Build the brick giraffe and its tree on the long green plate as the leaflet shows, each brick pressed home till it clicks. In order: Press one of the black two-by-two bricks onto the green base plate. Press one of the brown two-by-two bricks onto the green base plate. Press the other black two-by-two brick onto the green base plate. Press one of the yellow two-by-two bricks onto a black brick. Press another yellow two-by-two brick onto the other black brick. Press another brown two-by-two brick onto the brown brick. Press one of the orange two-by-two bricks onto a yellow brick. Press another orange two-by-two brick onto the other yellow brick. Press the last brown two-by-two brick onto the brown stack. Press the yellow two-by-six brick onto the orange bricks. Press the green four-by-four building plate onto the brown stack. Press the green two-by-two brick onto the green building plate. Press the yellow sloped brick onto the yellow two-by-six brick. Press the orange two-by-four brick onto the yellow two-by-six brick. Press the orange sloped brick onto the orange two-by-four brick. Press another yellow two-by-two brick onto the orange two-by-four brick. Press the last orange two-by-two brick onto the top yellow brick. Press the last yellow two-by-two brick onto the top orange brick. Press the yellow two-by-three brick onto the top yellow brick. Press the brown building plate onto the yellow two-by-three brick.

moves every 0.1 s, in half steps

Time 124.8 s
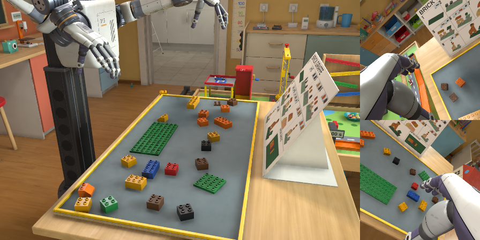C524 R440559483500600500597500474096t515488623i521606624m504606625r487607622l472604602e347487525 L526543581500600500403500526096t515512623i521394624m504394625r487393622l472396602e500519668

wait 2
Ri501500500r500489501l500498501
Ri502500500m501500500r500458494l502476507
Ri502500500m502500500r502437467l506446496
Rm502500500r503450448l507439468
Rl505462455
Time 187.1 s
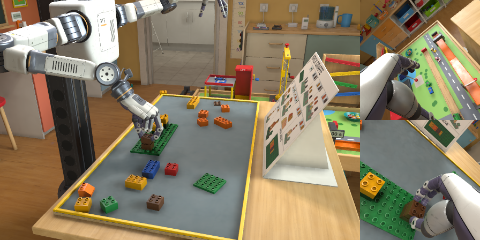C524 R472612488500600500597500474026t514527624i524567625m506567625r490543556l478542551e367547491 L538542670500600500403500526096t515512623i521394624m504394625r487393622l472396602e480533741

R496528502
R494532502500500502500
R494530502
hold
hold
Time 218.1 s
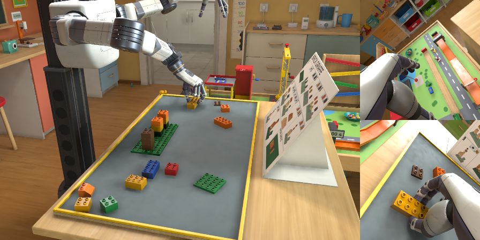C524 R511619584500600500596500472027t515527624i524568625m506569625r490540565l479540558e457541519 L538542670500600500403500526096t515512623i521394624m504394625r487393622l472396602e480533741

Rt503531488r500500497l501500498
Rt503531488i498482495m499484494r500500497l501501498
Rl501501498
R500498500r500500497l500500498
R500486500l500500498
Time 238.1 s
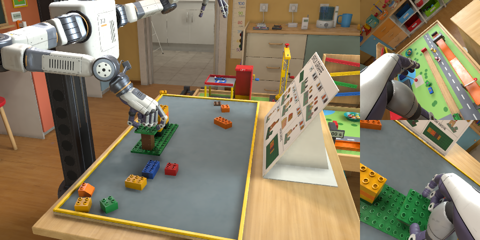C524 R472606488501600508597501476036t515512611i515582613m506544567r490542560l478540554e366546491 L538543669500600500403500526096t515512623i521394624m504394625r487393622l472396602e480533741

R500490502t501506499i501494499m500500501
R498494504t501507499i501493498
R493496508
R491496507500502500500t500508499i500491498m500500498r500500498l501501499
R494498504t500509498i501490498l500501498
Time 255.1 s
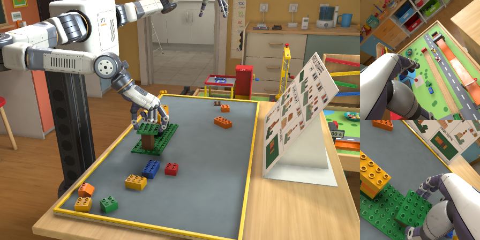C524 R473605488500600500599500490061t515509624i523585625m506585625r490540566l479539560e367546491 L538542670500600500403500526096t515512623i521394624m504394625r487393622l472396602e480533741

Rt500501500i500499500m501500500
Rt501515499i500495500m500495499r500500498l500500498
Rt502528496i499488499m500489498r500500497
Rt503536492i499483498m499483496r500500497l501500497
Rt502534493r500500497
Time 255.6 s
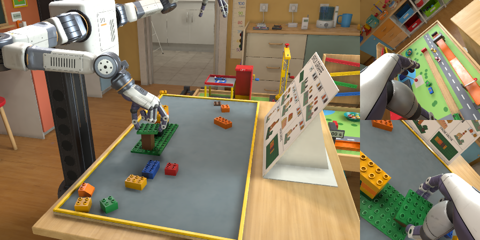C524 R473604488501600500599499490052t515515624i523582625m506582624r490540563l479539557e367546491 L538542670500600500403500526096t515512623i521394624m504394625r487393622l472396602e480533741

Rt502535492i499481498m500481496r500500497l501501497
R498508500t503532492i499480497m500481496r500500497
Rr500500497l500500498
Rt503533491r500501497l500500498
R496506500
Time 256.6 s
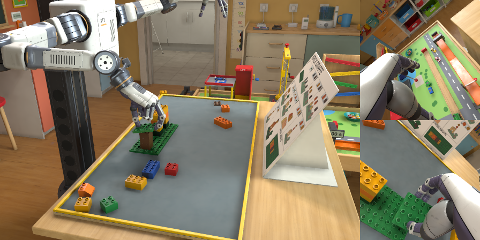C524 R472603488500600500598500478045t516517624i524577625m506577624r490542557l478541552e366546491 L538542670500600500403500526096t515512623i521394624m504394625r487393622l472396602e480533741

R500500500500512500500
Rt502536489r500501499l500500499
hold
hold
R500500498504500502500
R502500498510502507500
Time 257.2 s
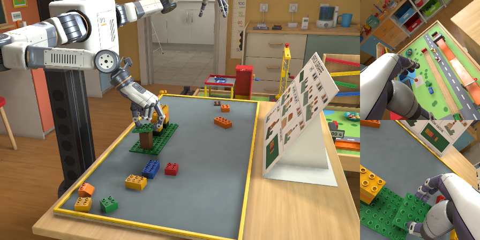C524 R472603488500600500597500474045t515517625i523576625m506576625r490542556l478542551e366546491 L538542670500600500403500526096t515512623i521394624m504394625r487393622l472396602e480533741

R504498496513502511500
R506498496517502513500
R504498496517502513500
R504500498513502511500
hold
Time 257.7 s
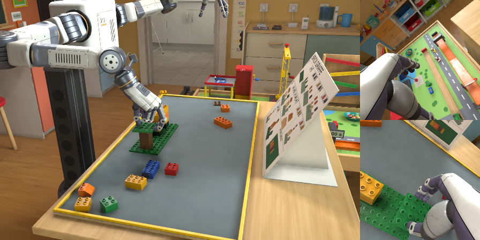C524 R472603488490599513595514474045t515517625i523576625m506576625r490542556l478542551e372544490 L538542670500600500403500526096t515512623i521394624m504394625r487393622l472396602e480533741

hold
hold
R500502498502500500500
R500506498
R500508498
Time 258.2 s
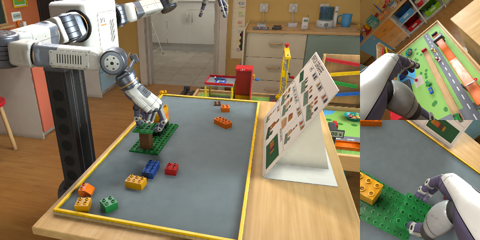C524 R473603488489598515595515474045t515517625i523576625m506576625r490542556l478542551e373544489 L538542670500600500403500526096t515512623i521394624m504394625r487393622l472396602e480533741

R500506498
R500504498
R500506498
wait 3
R498504498
hold
R498506496
hold
hold
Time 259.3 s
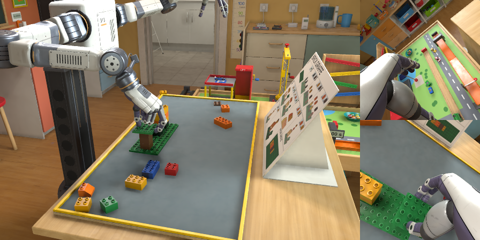C524 R473604488489598515595515474044t516517625i523576625m506576625r490542556l478542551e373544489 L538542670500600500403500526096t515512623i521394624m504394625r487393622l472396602e480533741

hold
R498506498502500500500
hold
R498506500502500500500
R498506502
hold
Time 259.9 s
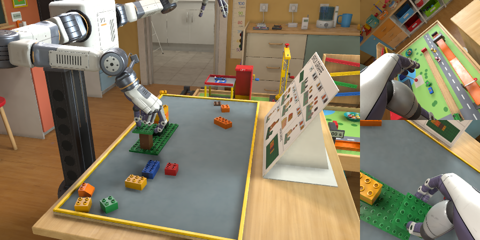C524 R473604488489598516595515474044t516517625i523576625m506576625r490542556l478542551e373544489 L538542670500600500403500526096t515512623i521394624m504394625r487393622l472396602e480533741

R500506502
R502506502
R502506500
R502506498
R500506496
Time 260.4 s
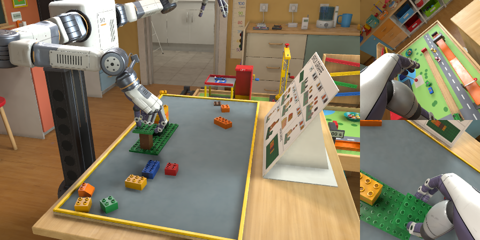C524 R473604488489598516595516474044t515516625i523576625m506576625r490542556l478542551e373544489 L538542670500600500403500526096t515512623i521394624m504394625r487393622l472396602e480533741

R498506496
R496506498
hold
R498508500
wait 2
R498506500
R496504500
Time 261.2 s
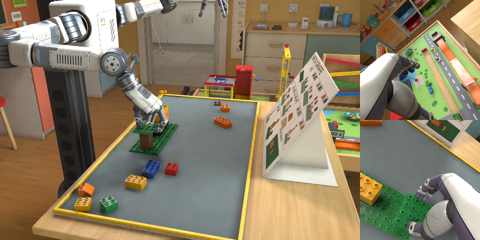C524 R473604488489598516595515474044t516517625i523576625m506576625r490542556l478542551e373544489 L538542670500600500403500526096t515512623i521394624m504394625r487393622l472396602e480533741

hold
hold
R498504502
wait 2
Rt502528493i500488498m499488497
R500502500t500510499i500496500m500496500
Rt500499500i500501500m500501500
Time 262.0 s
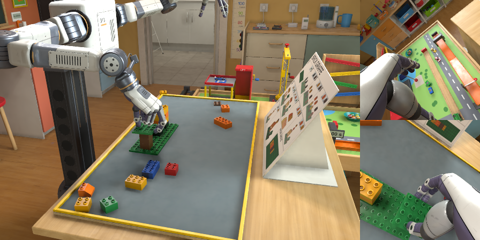C524 R472604488489598516595515474045t516516625i524576626m506576625r490542556l478542551e372544489 L538542670500600500403500526096t515512623i521394624m504394625r487393622l472396602e480533741

Rt500497500i499503500m500503500
R500502500t500495500i500505500m500505500
R500500500t500490499i500509500m500510500r500500503l501499504
R502494500i500505500m500506500r500499504l500499503
R502490500t500497500i500501500m500501501r500498507l501498506
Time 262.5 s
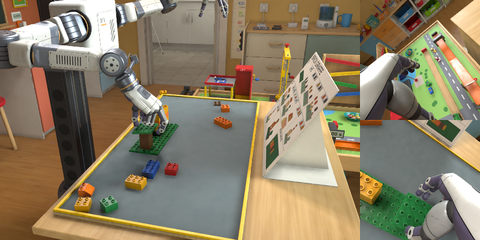C524 R472604488489598516595516474060t515509624i524584626m506584625r490542558l478541553e373544489 L538542670500600500403500526096t515512623i521394624m504394625r487393622l472396602e480533741

R500484502492500495500t500502500m500498500r500499504l500500503
R496482504485500491500r500500504l500500503
R489484507477502484500t500503500r500500502l500500502
R485488507477502482500r500500502
R490494505483502487500r500500502
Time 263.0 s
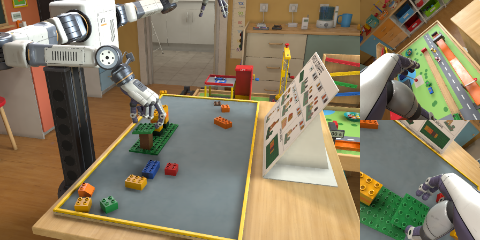C524 R471600488498600503596503472059t516510624i524583626m506583625r490541564l478540558e366546491 L538542670500600500403500526096t515512623i521394624m504394625r487393622l472396602e480533741

Rl501500501
R500502500r500499501
hold
Rl500499501
R500498502t499505500i500496499m500495500
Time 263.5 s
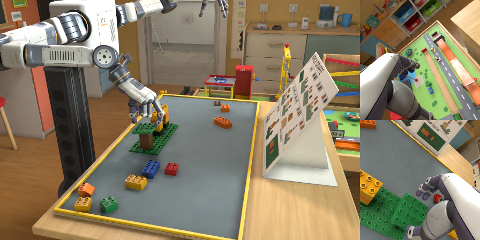C524 R471600488500600500596500471058t516510624i524583626m506583625r490540566l479539559e365546492 L538542670500600500403500526096t515512623i521394624m504394625r487393622l472396602e480533741

R500496500
R500496500t500505500i500495500m500495500
Rt500504500i500495500m500495500
Rt500504500m500495500
Rt500504500i500495500m500496500
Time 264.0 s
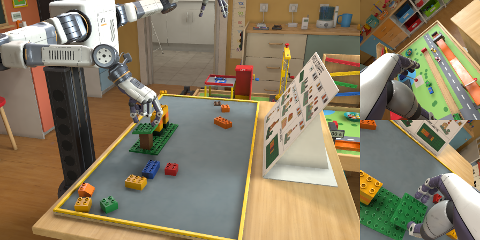C524 R471599488500600500596500471044t515517624i524576625m506575625r490540566l478539560e365546492 L538542670500600500403500526096t515512623i521394624m504394625r487393622l472396602e480533741

Rt500504500i500496500m500496500
Rt500504500i500496500m500496500
Rt500504500i500496500m500496500
Rt500504500i500496500m500496500
Rt500504500i500496500m500496500
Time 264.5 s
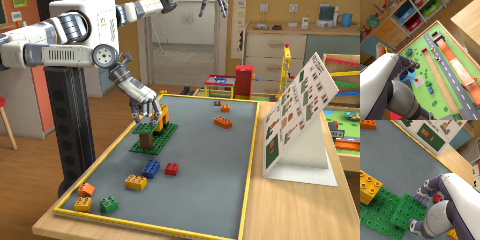C524 R471599488500600500596500471032t515523624i524569625m506569625r490540566l478539560e365546492 L538542670500600500403500526096t515512623i521394624m504394625r487393622l472396602e480533741

Rt500504500i500496500m500496500
Rt500504500i500496500m500496500
Rt500504500i500496500m500496500
Rt500504500i500496500m500496500
Rt500504500i500496500m500496500
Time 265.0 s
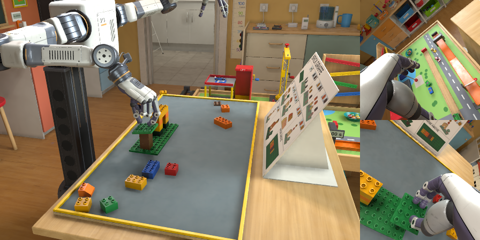C524 R471599488500600500596500471020t515529624i524563625m506563625r490540566l478539560e365546492 L538542670500600500403500526096t515512623i521394624m504394625r487393622l472396602e480533741

Rt500504500i500496500m500496500
Rt500504500i500496500m500496500
Rt500505500i500496500m500496500
Rt500505500i500496500m500496500
Rt500505500i500495500m500495500
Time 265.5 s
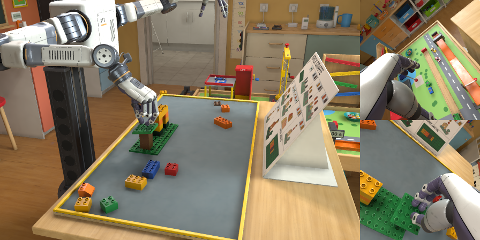C524 R471599488500600500596500471007t515535624i524557625m506557625r490540566l478539560e365546492 L538542670500600500403500526096t515512623i521394624m504394625r487393622l472396602e480533741

Rt500505500i500495500m500495500
Rt500505500i500495500m500495500
Rt499505500i500496500
Rt500505498i499497499m500498499
Rt501516494i498492497m499492496r500501498l501501498
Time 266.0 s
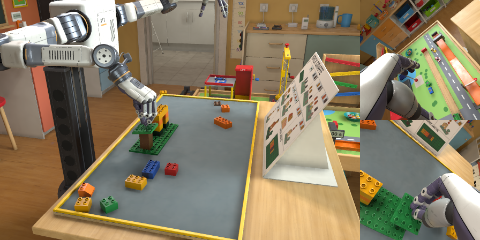C524 R471599488500600500596500471000t515541625i524551626m506551625r490540566l478539560e365546492 L538542670500600500403500526096t515512623i521394624m504394625r487393622l472396602e480533741

R500506500t502518493i498491497m499491496r500500497l501501497
R500514500t501508498i499496499m500496499r500500497l501501497
R500516500t500502499i499498499m501499499r500500497l501500497
R500514500t500502499m501500499r500500497l500500498
R498514500t500503499m500499499r500501498
